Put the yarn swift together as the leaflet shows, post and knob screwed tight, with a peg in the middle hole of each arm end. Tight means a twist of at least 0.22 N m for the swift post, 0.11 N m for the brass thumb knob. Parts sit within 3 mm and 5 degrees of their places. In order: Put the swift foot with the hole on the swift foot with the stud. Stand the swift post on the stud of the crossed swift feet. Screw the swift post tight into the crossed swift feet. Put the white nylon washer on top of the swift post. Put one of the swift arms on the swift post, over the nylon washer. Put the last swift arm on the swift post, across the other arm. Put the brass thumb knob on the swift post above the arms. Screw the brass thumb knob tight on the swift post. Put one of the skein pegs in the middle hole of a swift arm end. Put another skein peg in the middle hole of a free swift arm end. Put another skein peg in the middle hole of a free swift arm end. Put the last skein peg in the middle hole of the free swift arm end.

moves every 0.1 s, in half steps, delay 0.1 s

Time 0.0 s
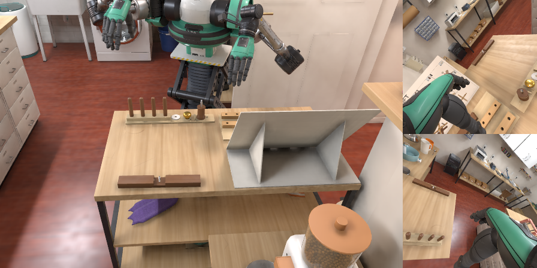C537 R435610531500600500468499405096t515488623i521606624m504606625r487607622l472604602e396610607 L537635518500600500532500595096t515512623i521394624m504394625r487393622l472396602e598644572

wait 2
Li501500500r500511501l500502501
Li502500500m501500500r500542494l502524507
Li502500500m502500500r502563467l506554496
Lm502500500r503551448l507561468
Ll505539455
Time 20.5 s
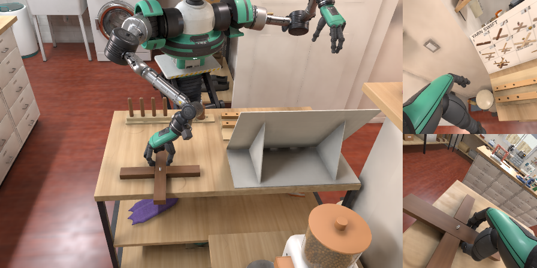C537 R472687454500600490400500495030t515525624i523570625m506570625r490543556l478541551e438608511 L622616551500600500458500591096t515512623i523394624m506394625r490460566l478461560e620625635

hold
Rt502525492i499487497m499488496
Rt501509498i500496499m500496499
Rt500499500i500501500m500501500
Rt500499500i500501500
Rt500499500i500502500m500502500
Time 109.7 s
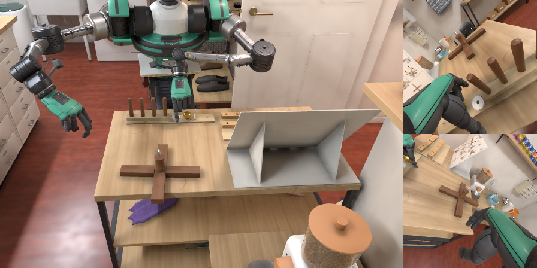C537 R409652452500600500595500468049t515514624i524578625m507579626r490540566l479539560e366614537 L482681526500600500492500600069t515512623i516398625m506456574r490460566l478461559e565633554

L497506500t500489501i500511500
L499510499t500487501i500509497
L500524500i500510489
L500538500t500495497i500512482
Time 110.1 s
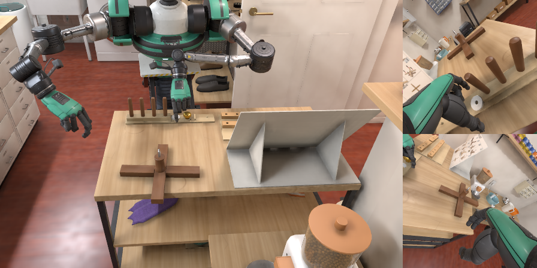C537 R409652452500600500595500468049t515514624i524578625m507579626r490540566l479539560e366614537 L481684526500600500492500600050t515499625i516411624m506456574r490460566l478461559e565634554

L501538501t500493492i501509485
L500528503t500489484i500503492
L501524501t501487485i500501499
Lt501491496i500503500
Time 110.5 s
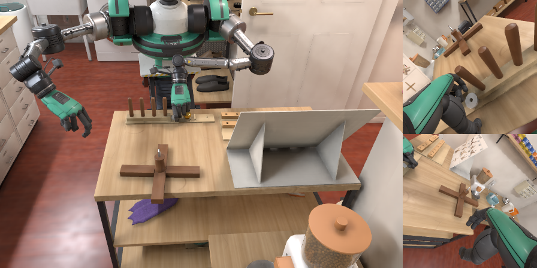C537 R409652453500600499595500468049t515514624i524578625m507579626r490540566l479539560e366614537 L481689527500600501492499600038t515492617i516422607m506456574r490460566l478461559e565637555

Lt500492504i501510498m500500498r500500498l501500498
L501506501501500501500t501486502i502514496m500500497r500500497l501500497
L501506504t501488499i502513497m500500497
Lt500503495i499492502m500500502r500500502l500500502
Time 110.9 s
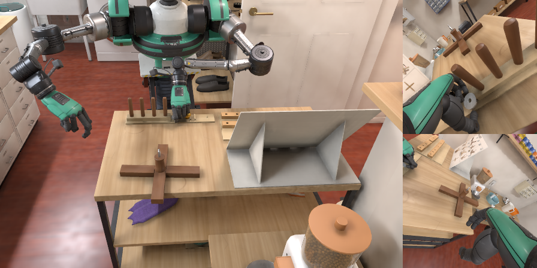C537 R409652452500600500595500468049t515514624i524578625m507579626r490540566l479539560e366614537 L481690526500600500492500600023t515481613i517431605m506456572r490460564l479461558e564637555

Lt500504492i498487504m500500502l500500502
Lt499505492i498486503m500500503
Lt500502496i499493501r500500503l500500501
Lt500500499i499494502
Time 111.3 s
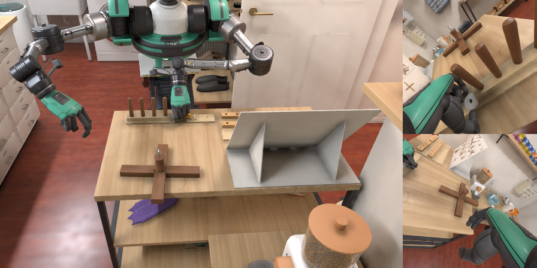C537 R409652452500600500595500468049t515514624i524578625m507579626r490540566l479539560e366614537 L481690526500600500492500600027t516483607i517425606m506456574r490460566l479461559e564637555

Lt501501500
hold
Lt500501500i499496503r499500500
hold
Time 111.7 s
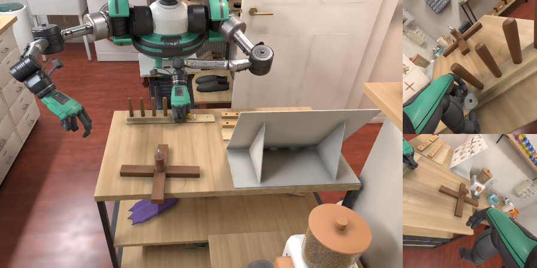C537 R409652453500600500595500468049t515514624i524578625m507579626r490540566l479539560e366614537 L481690526500600499492501600028t516483606i516423606m506456575r490460567l479461560e565637555

hold
Lr500500499
Li498495503
L501504499i498495504
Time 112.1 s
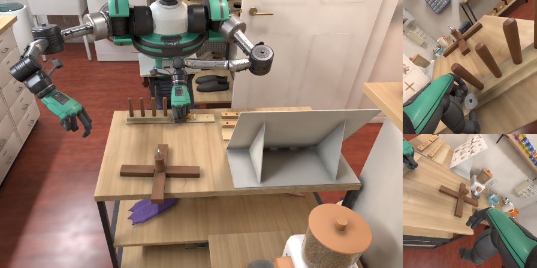C537 R409652453500600500595500468049t515514624i524578625m507579626r490540566l479539560e366614537 L481690526500600499492501600028t516483607i516423606m506456575r489460567l479461560e565637555

hold
L501502499
hold
hold
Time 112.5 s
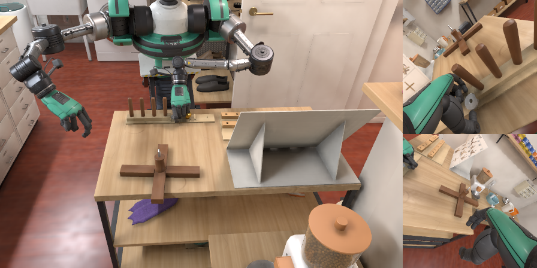C537 R409652453500600500595500468049t515514624i524578625m507579626r490540566l479539560e366614537 L481690526500600499492501600028t516483607i516423608m506456575r490460567l479461560e564637555

hold
L500510503
L497514506i499495502
L497514506
Li499496502
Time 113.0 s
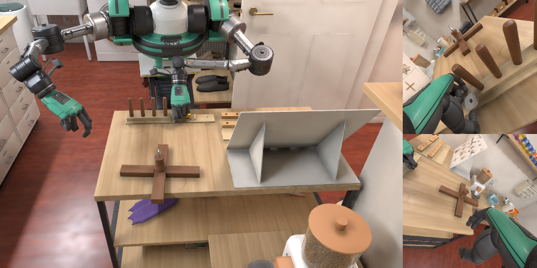C537 R409652453500600500595500468049t515514624i524578625m507579626r490540566l479539560e366614537 L481690527500600498491502600029t516483607i516422608m506456575r490460566l479461560e564637555

Lr501500500
Li499497502
Li499498502
L500512503
L499504504e499494496
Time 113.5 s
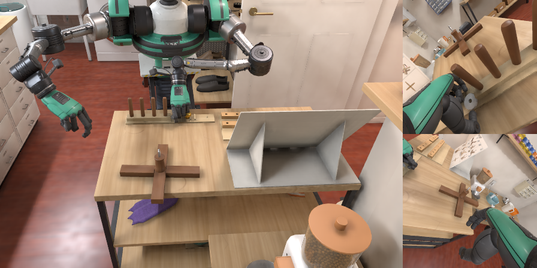C537 R409652453500600500595500468049t515514624i524578625m507579626r490540566l479539560e366614537 L480690527500600498491502600029t516483607i516421608m506456575r491459566l479461560e564638555

L499496504i499499501r500501499
L499494504
L500498503i500501500r499500500
L500502500i500502499
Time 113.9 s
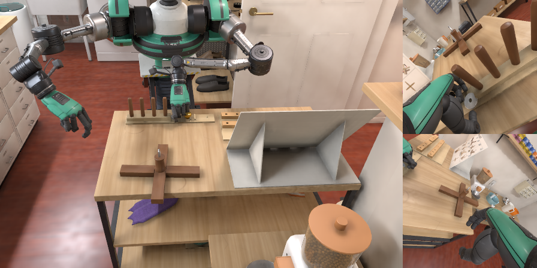C537 R409652452500600500595500468049t515514624i524578625m507579626r490540566l479539560e366614537 L480689527500600500492500600030t516483607i515420609m506456575r491460566l479461560e564636554

L500508500i500503499
hold
Li500502499
hold
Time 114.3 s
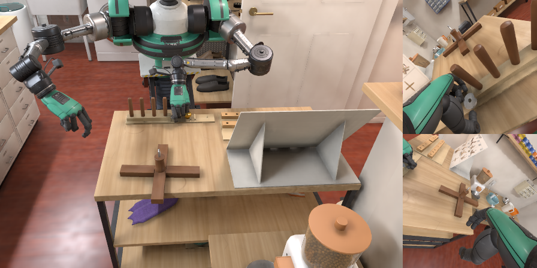C537 R409652452500600500595500468049t515514624i524578625m507579626r490540566l479539560e366614537 L480690527500600500492500600028t516483607i516423607m506456575r490460566l479461560e564637554

hold
Lt500498500i500503500
Lt501495500i501508501
Li501504501
Lt501496500i501504501
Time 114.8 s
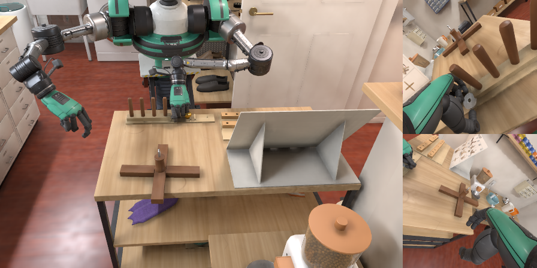C537 R409652452500600500595500468049t515514624i524578625m507579626r490540566l479539560e366614537 L480690527500600500492500600023t516480607i517428607m506456575r490460566l479461560e563637554

Li500504500
hold
L501502501t500503500i499500500
L501496501t499500499i500502499m500500498r500500499l500500499
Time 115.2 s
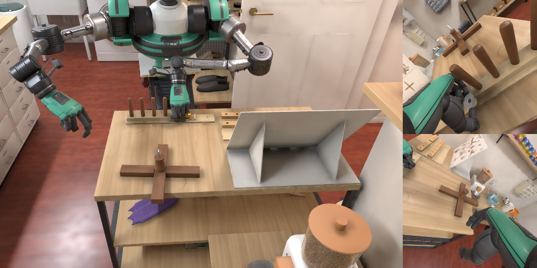C537 R409652452500600500595500468049t515514624i524578625m507579626r490540566l479539560e366614537 L480690527500600500492500600020t517478607i517431607m506456575r490460566l479461560e563637554

L501488501t500498499i501503499m500500497r500500497l501500497
L500482500t500496499i501504499m500500497
L500480500i500504500m500500497r500500497
L500482500t500499501i499500501m500500503r500500503l500500502
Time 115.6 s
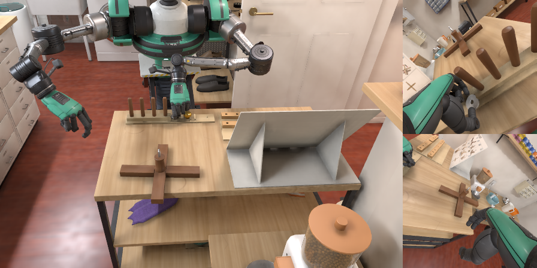C537 R409652452500600500595500468049t515514624i524578625m507579626r490540566l479539560e366614537 L480687527500600500492500600016t517476606i518434607m506456571r490460563l479461557e564636554

L500484500t500500501i500499501m500500503r500500503
L500490500t500497500i500502500m500500501r500499501l500500501
Lt501500500i500499500m500500501r500499501l500500501
Lt500497499i500502499m500500499r500500499l501500500
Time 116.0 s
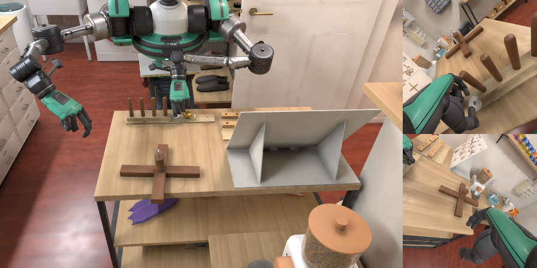C537 R409652452500600500595500468049t515514624i524578625m507579626r490540566l479539560e366614537 L480685527500600500492500600014t517474606i518435607m506456573r490460565l479461559e564635553

Lt501499500i500498500m500500501r500500501l500500501
L501500501499500499500t500502500i500496500m500500501
L500502503496500490500t499509501i499490500
L497506506491500483500t498510501i498490501
L496512504493500487500i499493500
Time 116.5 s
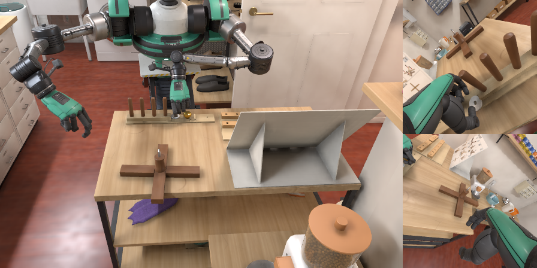C537 R409652452500600500595500468049t515514624i524578625m507579626r490540566l479539560e366614537 L480685528503600499492502600018t517477606i517430607m506456574r490460566l478461560e562635553

L499518501t500503500
L500520500
L501518501e500500500
L501514501
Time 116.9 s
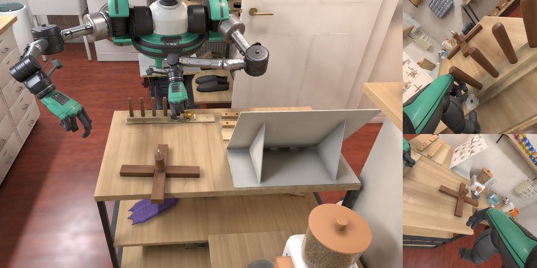C537 R409652452500600500595500468049t515514624i524578625m507579626r490540566l479539560e366614537 L480688528509600496492505600029t516483607i516423607m506456574r490460566l478461560e559636551

L500510500
hold
hold
Lt500498500i500502501
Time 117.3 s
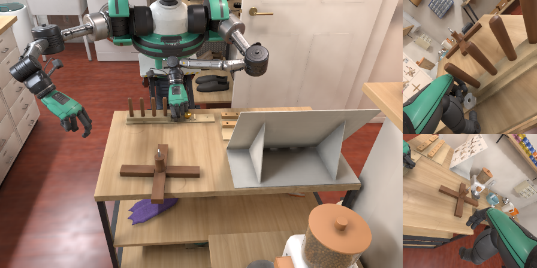C537 R409652452500600500595500468049t515514624i524578625m507579626r490540566l479539560e366614537 L480690528508600495492506599029t516483607i516423607m506456574r490460566l478461560e559636551

Lt501492500i501508501
Lt501489500i501511501
Lt500499499i500501500m500500499l501500499
Lt500499499i500501500m500500497r500500497l501500497
hold
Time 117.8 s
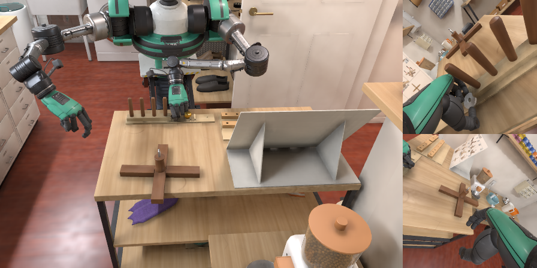C537 R409652452500600500595500468049t515514624i524578625m507579626r490540566l479539560e366614537 L480690528508600495492506599019t517477607i517429607m506456574r490460566l478461560e559636551

Lt500498499m500500497r500500497
Lt500497499i500503500m500500497r500500497l500500498
Lm500500497l500500498
Lt500497500m500500497r500500497l501499498
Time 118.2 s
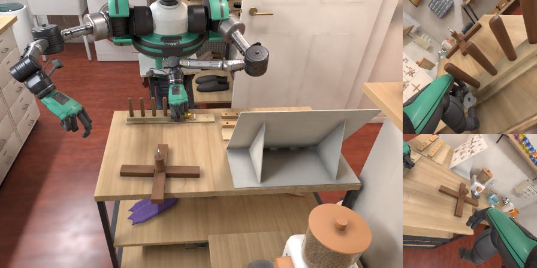C537 R409652452500600500595500468049t515514624i524578625m507579626r490540566l479539560e366614537 L480690528508600495492505599018t517476606i517429606m506456570r490460562l479461556e559636551

Li500503500m500500497r500500497l501499498
Lm500500497r500499498l500499498
L499500501r500499498
L499496501m500499498l500499499
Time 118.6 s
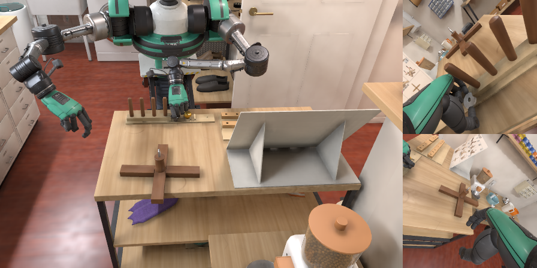C537 R409652452500600500595500468049t515514624i524578625m507579626r490540566l479539560e366614537 L480690528508600495492505599018t517476606i517429606m506456566r490460559l479460554e559636551

L500490500i500504499r500499499l500499499
L500486500t501497499
L500486500
L500486500
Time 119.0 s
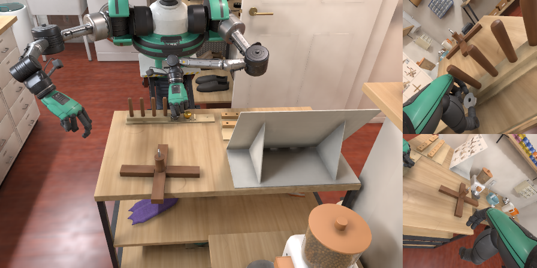C537 R409652452500600500595500468049t515514624i524578625m507579626r490540566l479539560e366614537 L480689528508600496492505600018t517476606i517430607m506455564r490459558l478458552e559636551

L500490500
hold
hold
L500490500
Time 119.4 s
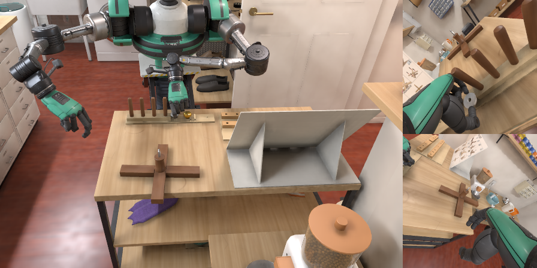C537 R409652452500600500595500468049t515514624i524578625m507579626r490540566l479539560e366614537 L480687528508600496492505600018t518475606i517429607m506455564r490458558l478458552e559635551

L499480501
L500472503
L500466500
L500454494
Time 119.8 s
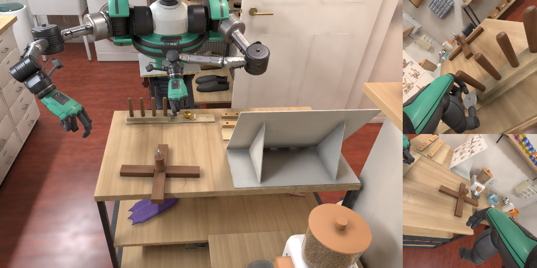C537 R409652452500600500595500468049t515514624i524578625m507579626r490540566l479539560e366614537 L480683528508600496492505600018t518475606i517429607m506455564r490458558l478458552e559634550

L498440487e500470492
L498432462501504501500e503460491
L494432434501506501500e504462493
L493452410501508501500e500474494
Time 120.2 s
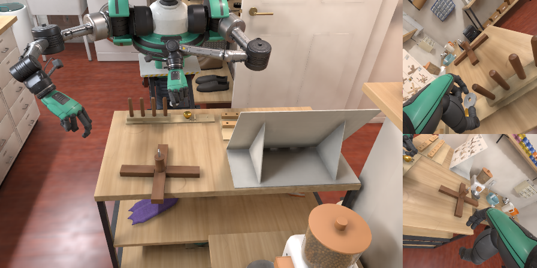C537 R409652453500600500595500468049t515514624i524578625m507579626r490540566l479539560e366614537 L480669522508600496494505600018t518475606i517429607m506455564r490458558l478458552e560626549

L491472397501510504500e496482496
L492486393501510504500e491490495
L492490390500510503500t499497500i501504499r499499499e484492490
L492492390500512503500e479494488
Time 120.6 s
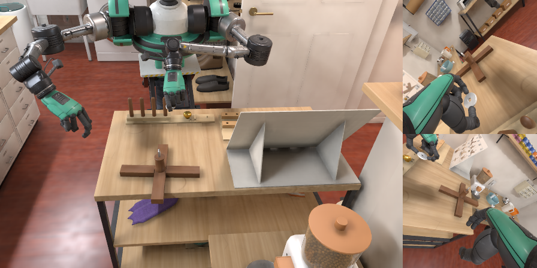C537 R409652452500600500595500468049t515514624i524578625m507579626r490540566l479539560e366614537 L478663503506600498500502600018t518475606i517429607m506455564r490458558l478458552e558624548

L491492391500512506500e471494486
L492490390499510504500
L492490390499510504500
L492492390499510504500
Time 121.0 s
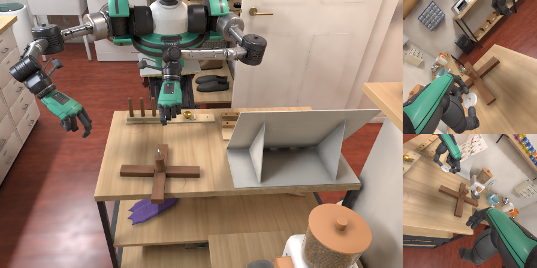C537 R409652452500600500595500468049t515514624i524578625m507579626r490540566l479539560e366614537 L476661476503600499509501600018t517475606i517430607m506455564r490458557l478458552e549622543

L492490390500510503500
L492492393500510503500
L492496404497508503500
L496514438e445494491
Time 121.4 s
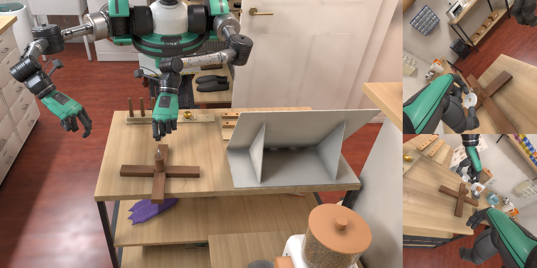C537 R409652452500600500595500468049t515514624i524578625m507579626r490540566l479539560e366614537 L474659455501600501516499599018t517475606i517430607m506455564r490458557l478458552e536620540

L500530475497502500500e479500496
L503524494e499502499
L501508499
hold
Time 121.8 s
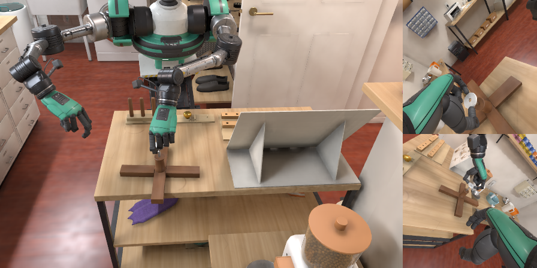C537 R409652452500600500595500468049t515514624i524578625m507579626r490540566l479539560e366614537 L473664447500600501519499598018t517475606i517430607m506455564r490458557l478458552e529620539

hold
hold
hold
L501502501487500504500
